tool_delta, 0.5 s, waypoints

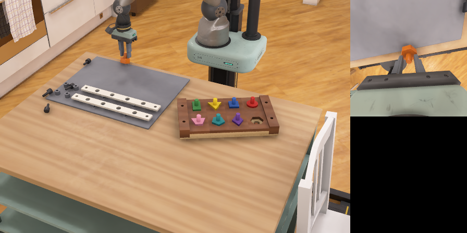R -240 1054 1875, 0 100 -6, -84 4 55, 28. Camera 1098, -1 60 80, 100 1 0

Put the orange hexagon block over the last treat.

R500500501500500500472
